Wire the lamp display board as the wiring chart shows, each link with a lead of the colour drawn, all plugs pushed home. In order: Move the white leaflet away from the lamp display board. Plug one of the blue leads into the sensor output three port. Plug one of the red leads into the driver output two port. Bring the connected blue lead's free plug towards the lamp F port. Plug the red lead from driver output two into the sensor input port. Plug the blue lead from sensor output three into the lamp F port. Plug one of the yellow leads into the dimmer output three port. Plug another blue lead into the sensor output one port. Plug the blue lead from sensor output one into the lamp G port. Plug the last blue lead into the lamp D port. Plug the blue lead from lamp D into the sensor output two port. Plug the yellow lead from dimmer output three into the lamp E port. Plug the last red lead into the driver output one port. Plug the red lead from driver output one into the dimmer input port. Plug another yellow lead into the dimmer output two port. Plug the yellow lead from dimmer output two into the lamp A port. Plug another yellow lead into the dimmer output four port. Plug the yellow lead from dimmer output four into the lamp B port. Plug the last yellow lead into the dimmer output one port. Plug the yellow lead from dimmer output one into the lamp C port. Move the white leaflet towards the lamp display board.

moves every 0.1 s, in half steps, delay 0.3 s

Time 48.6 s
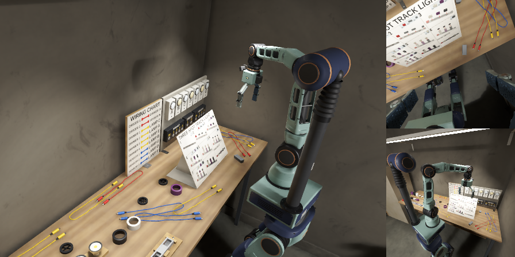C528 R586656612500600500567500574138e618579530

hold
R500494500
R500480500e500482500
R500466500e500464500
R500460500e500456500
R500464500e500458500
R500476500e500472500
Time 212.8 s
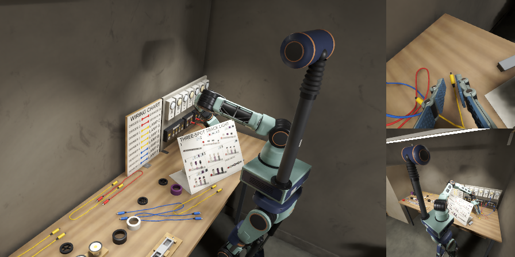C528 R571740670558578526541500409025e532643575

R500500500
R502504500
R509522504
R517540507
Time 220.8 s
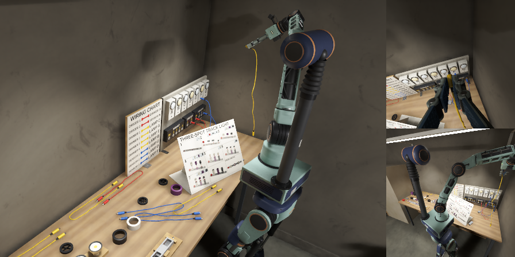C528 R595597691434565538550500587011e621578583

hold
hold
hold
hold
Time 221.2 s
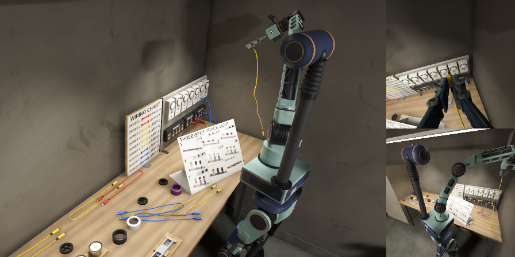C528 R595597691434565538550500587011e621578583

hold
hold
hold
hold
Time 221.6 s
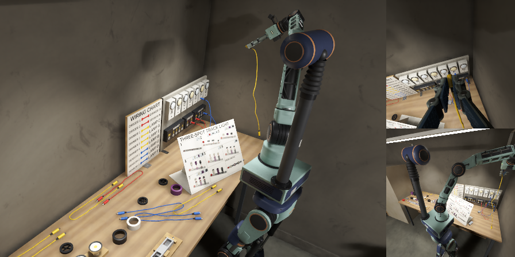C528 R595597691434565538550500587011e621578583

hold
hold
hold
hold
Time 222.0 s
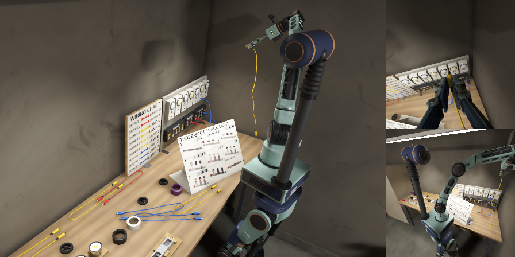C528 R595597691434565538550500587011e621578583

hold
hold
hold
hold
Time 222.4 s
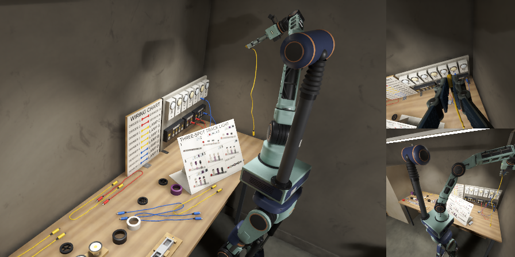C528 R595597691434565538550500587011e621578583

hold
hold
hold
hold
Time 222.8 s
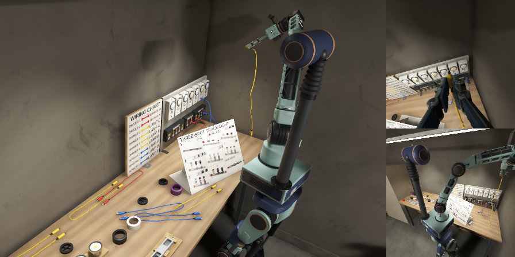C528 R595597691434565538550500587011e621578583

hold
hold
hold
hold
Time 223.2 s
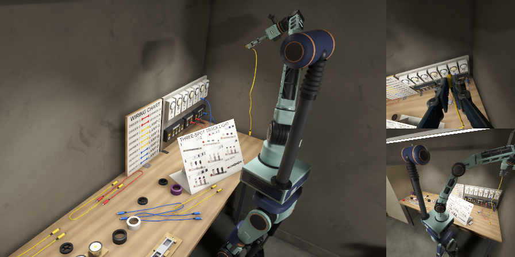C528 R595597691434565538550500587011e621578583

hold
hold
hold
hold
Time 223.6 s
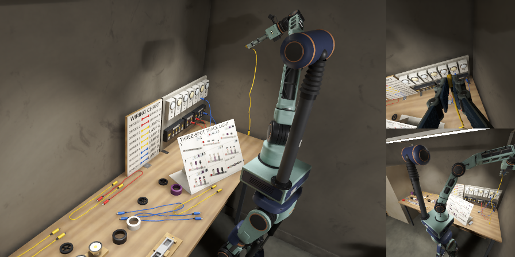C528 R595597691434565538550500587011e621578583

hold
hold
hold
hold
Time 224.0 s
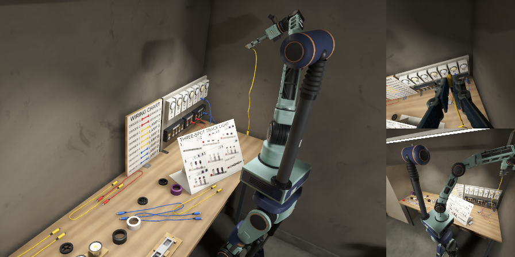C528 R595597691434565538550500587011e621578583

hold
hold
hold
hold
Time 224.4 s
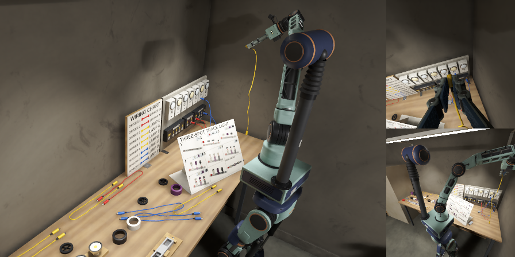C528 R595597691434565538550500587011e621578583

hold
hold
hold
hold
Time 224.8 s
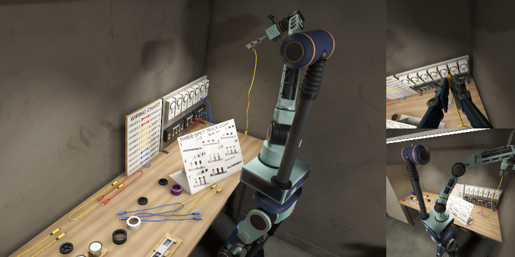C528 R595597691434565538550500587011e621578583

hold
hold
hold
hold
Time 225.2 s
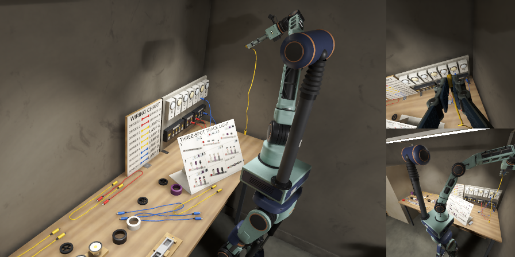C528 R595597691434565538550500587011e621578583

hold
hold
hold
hold
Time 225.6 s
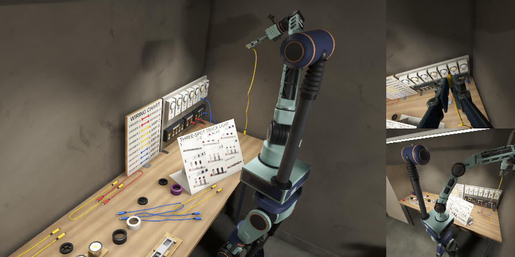C528 R595597691434565538550500587010e621578583

hold
hold
hold
hold
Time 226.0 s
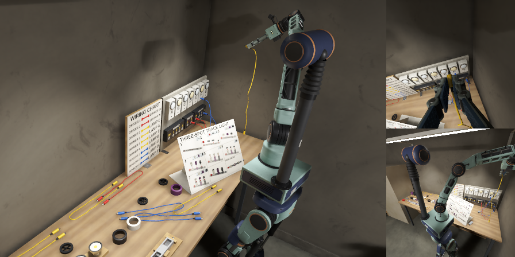C528 R595597691434565538550500587010e621578583

hold
hold
hold
hold
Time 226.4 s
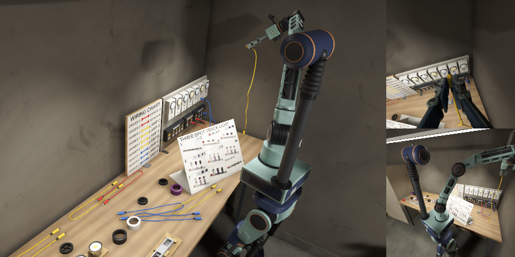C528 R595597691434565538550500587010e621578583

hold
hold
B499502500
B498509500
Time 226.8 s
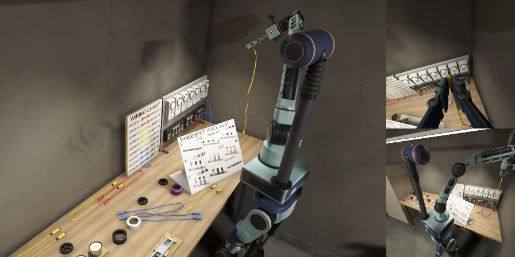C528 R595597691434565538550500587010e621578583

B496518500
B495525500
B495527500
B495527500
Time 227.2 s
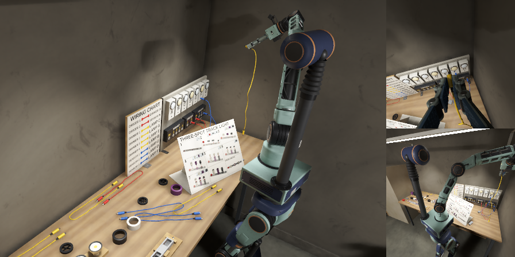C528 R594597689434565537550500587010e620578582

B495522500
B497514500
hold
hold
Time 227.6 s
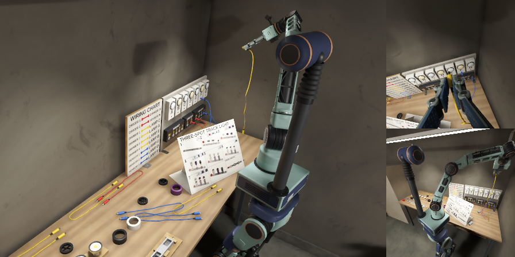C528 R588597679434565538550500587010e614578572

hold
hold
hold
hold
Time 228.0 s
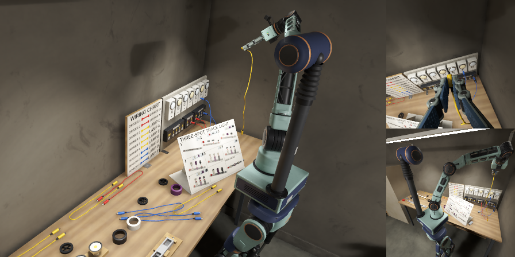C528 R587597677434566538550500587010e613578569

hold
hold
hold
hold
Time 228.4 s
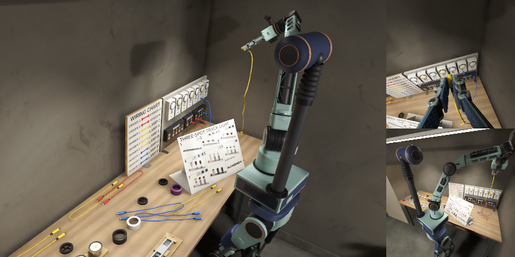C528 R587597677434565538550500587010e613578569

hold
hold
hold
hold
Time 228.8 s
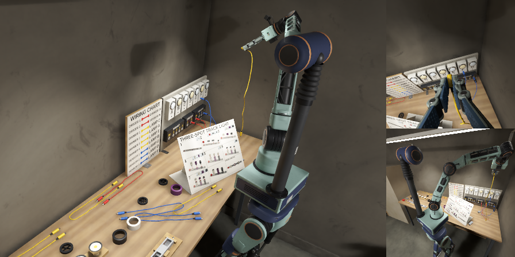C528 R587597677434565538550500587010e613578569

hold
hold
hold
hold
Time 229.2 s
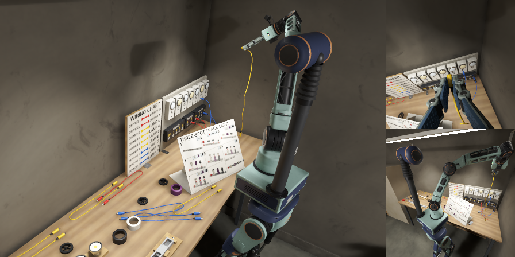C528 R587597677434565538550500587010e613578569

hold
hold
hold
hold
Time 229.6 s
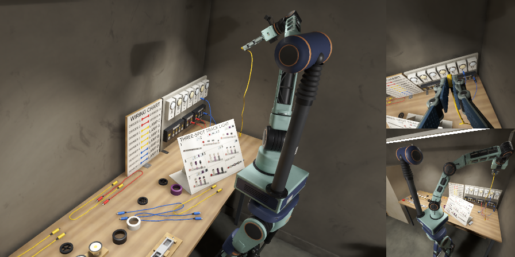C528 R587597677434565538550500587010e613578569

hold
hold
hold
hold
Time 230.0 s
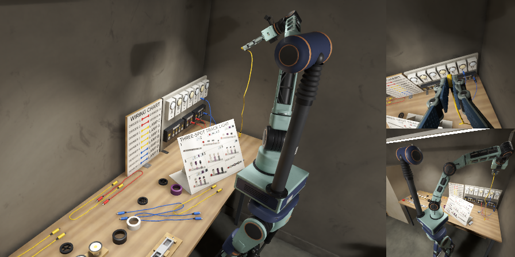C528 R587597677434565538550500587010e613578569

hold
hold
hold
hold
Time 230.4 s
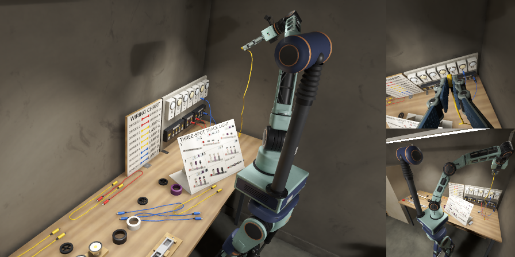C528 R587597677434565538550500587010e613578569

hold
hold
hold
hold
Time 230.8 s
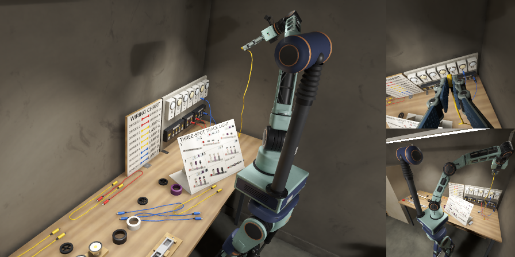C528 R587597677434565538550500587010e613578569

hold
hold
hold
hold
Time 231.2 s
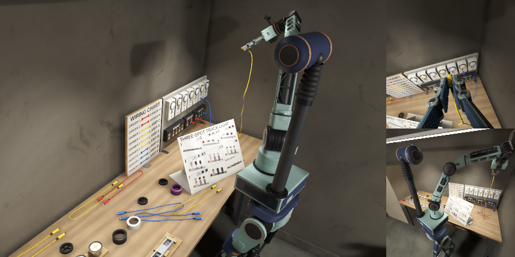C528 R587597677434565538550500587010e613578569

hold
hold
hold
hold
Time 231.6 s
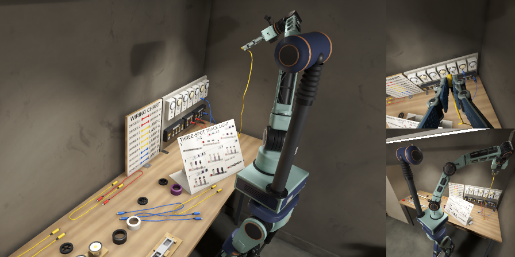C528 R587597677434565538550500587010e613578569

R503500505502500502500
R506502509
R502508509501500504500
R497512506
R491516502
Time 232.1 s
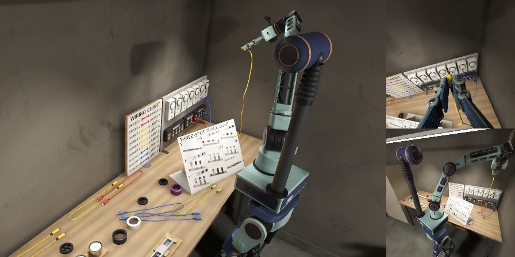C528 R587597677434565538550500587010e613578569

R485520501
R478528500
R472530499
R467534494498500498500
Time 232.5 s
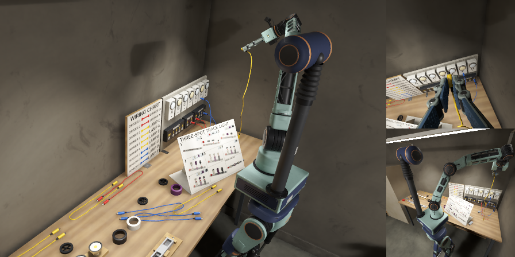C528 R586600679433563538550500587010e613578569

R463540491499500496500
R453546489499500496500
R447550488497500495500
R442554485497500493500
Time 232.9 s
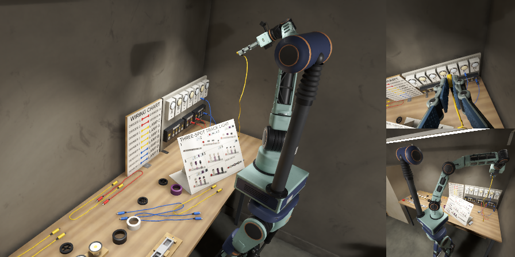C528 R580607678433564538550500587010e610576566

R436558482497500493500
R429562476496500491500
R420566471494500491500
R415566467494500489500
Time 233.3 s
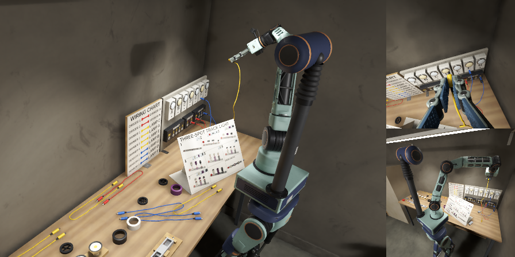C528 R568618675436567537550500587010e606575561

R417566468494500489500
R415572465492500486500
R419580466492500486500
R442598475494500489500
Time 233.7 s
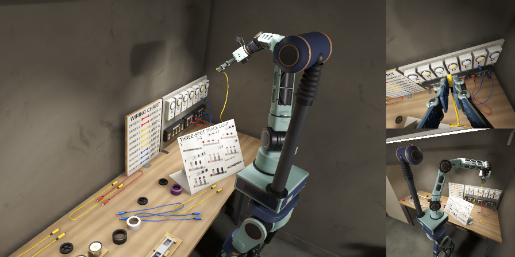C528 R550633669441573534549500587011e602574559

R469614482497498493500
R490624488498496498500
R502624490500496500500
R505626493500496500500
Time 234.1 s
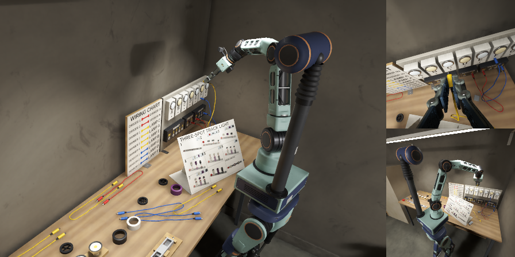C528 R535652663447579530549500587010e597575562

R503624493500496500500
R499620496
R492610499500498500500
R478596506500498500500
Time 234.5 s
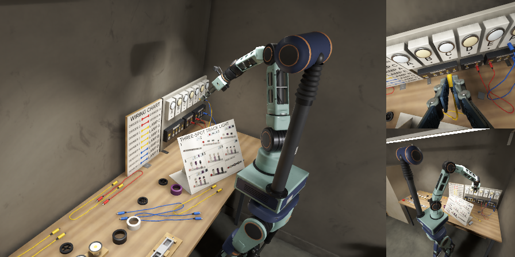C528 R535676662447580528547500588010e596578569

R464578518
R453564524
R446554526
R453540524
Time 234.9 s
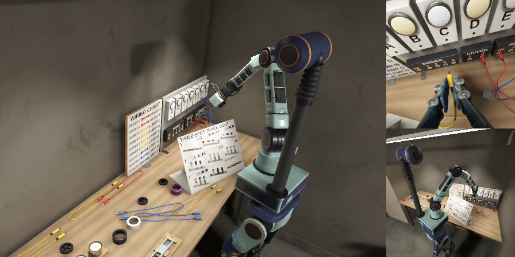C528 R532703662446580527545500589010e595589586

R466528518
R482514509
hold
hold
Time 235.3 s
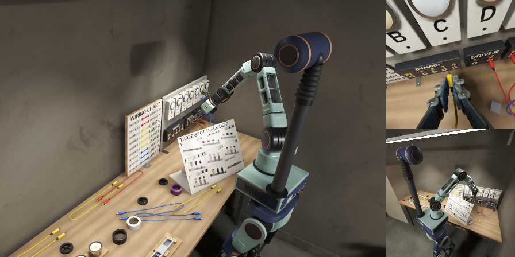C528 R522713667446580527545500590010e590596593

hold
R493520495
R486544489500502502500
R480564486502504502500
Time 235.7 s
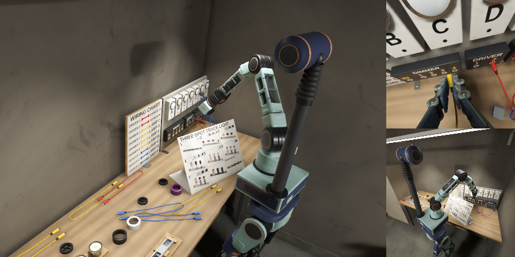C528 R520715668446580527545500589010e589598594

R480566486502506502500
R480556488
R483540493500504502500
R482524501
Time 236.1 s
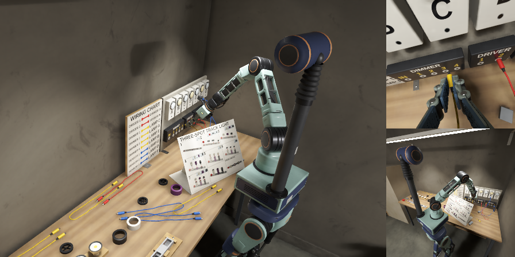C528 R517723666446579528546500589010e591603599

R480510506
R489504506
R496500501502500500500
hold
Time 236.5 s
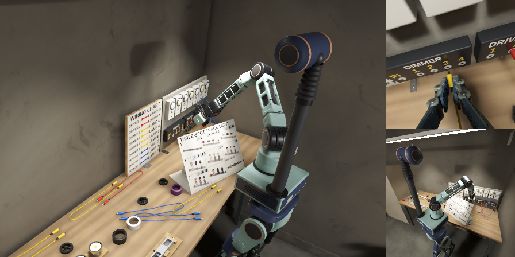C528 R513733665446579530549500587010e596612607

hold
R498500500
R498500502
R495502503
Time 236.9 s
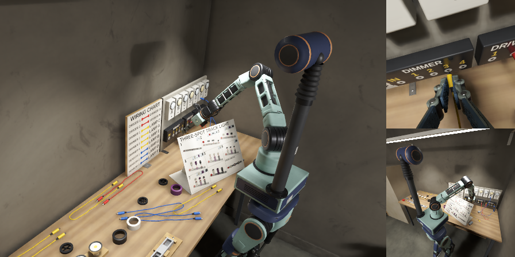C528 R512733666446578530549500587010e595613607

R491500504
R489500504
R489498506500498500500
R486498508500498500500e465494489
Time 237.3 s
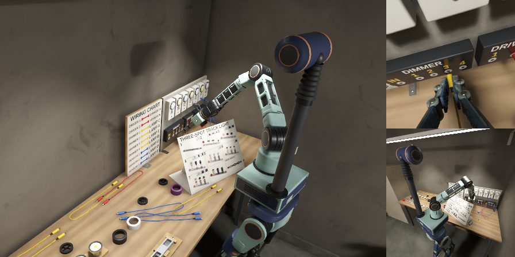C528 R511733666446578530549500587010e594613607

R482498509e469496490
R480498508e481502494
R480498510e488506500
R475498512e489506502
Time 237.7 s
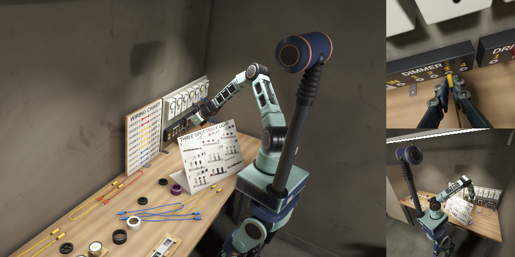C528 R510733667446579529548500588010e587612605

R480496510e491506502
Re501508504
hold
hold
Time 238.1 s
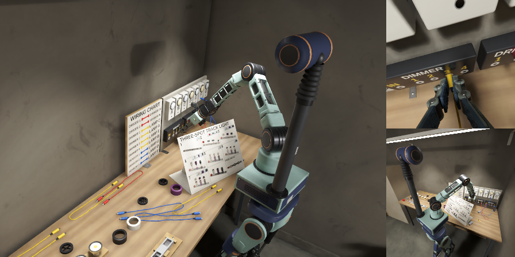C528 R509733667447580529548500588010e583612603

hold
R489498506
R498500502504500503514
hold
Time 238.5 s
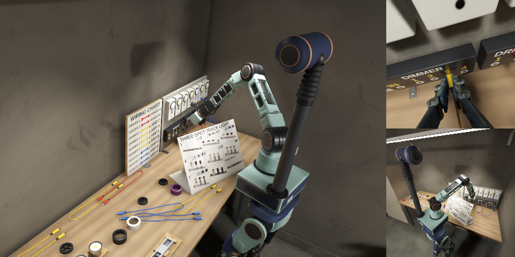C528 R509733667447580529548500588010e583612603

R500502500500500502500
hold
hold
Re494498497
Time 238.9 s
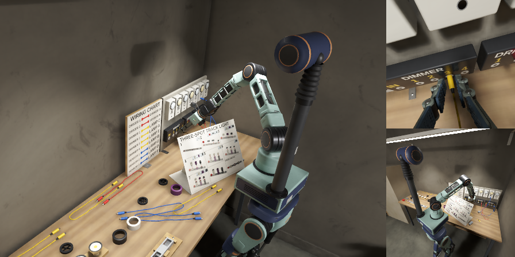C528 R508733667447579530548499588025e586612605

Re478494490
Re465492483
R500502500e457492480
Re452492477
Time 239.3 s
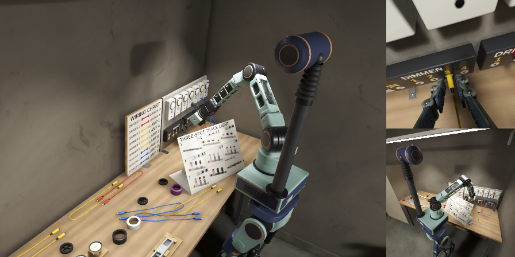C528 R509733667446579529548500588025e585612604

Re448494474
Re446496471
Re443500469
Re443504469
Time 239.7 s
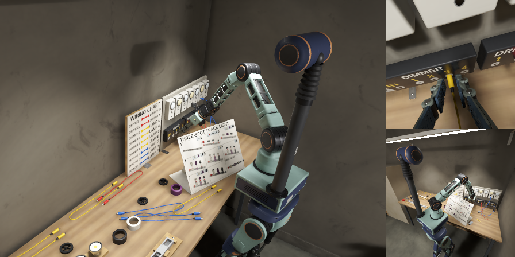C528 R509733667446579529548500588025e578611601

Re443508469
Re443512467
R504494499e453508469
R518476491e483486472
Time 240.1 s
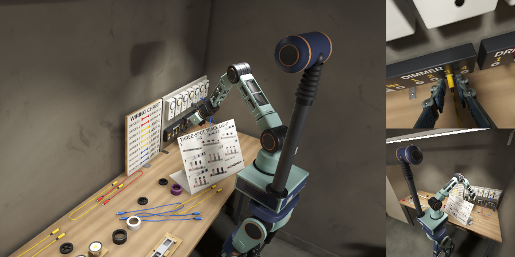C528 R509733667446579529548500588025e566611594

R529458485
R532448482498502498500
R527442475497504495500
R517430467492510488500
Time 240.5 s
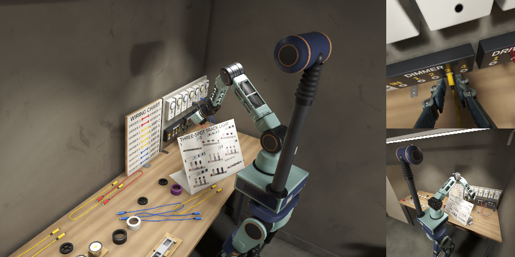C528 R512728666446579530548500588025e558608586

R509416461487514483500
R503402454484518479500e481450405
R503396450480522476500e471462397
R502392447481524474500e472474403
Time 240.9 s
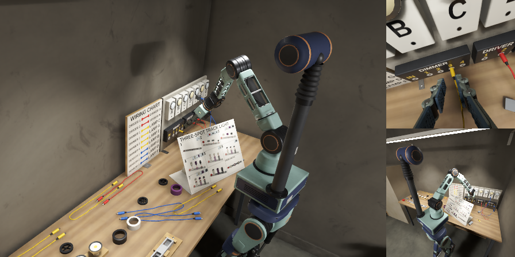C528 R516716660452583529553501585025e561599579

R505388442479526474500e478482412
R505396432480532476500
R505408420482538478500
R504434403487544483500
